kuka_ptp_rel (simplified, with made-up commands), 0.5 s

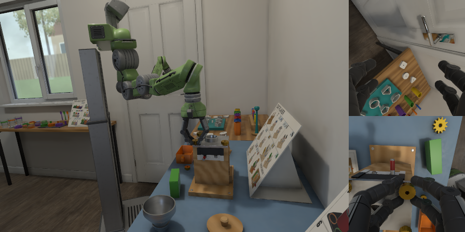R joints 67 18 71 16 132 132 -89, 292 -680 195, 1 0 -100, -90 43 -1, 11, tips 19 -13 146, 18 14 146, -18 13 147, -18 -13 147. L joints 29 -6 62 90 125 142 -56, 512 429 328, 52 27 -81, 71 38 59, 98, tips 19 57 147, 18 -57 147, -18 -57 147, -18 57 147. Torso joints 747. Base. Camera 49 -1425 466, 21 95 -21, 97 -24 -8

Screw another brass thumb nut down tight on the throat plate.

R: PTP_REL {A1 -0.03, A2 0.15, A3 0.43, A4 -0.29, A5 -0.29, A6 0.35, A7 -32.84}
R: GRIP(0.6)
R: SET_thumb({thumb_x 0.0, thumb_y 7.7, thumb_z 0.1})
R: SET_index({index_x 0.0, index_y -6.0, index_z 0.1})
R: SET_middle({middle_x 0.0, middle_y -6.6, middle_z 0.2})
R: SET_ring({ring_x 0.0, ring_y 7.4, ring_z 0.2})
L: PTP_REL {A1 0.01, A2 0.12, A3 0.71, A4 -0.50, A5 -0.51, A6 0.68, A7 -0.52}
L: GRIP(98.0)
SET_torso({t1 -3.4})
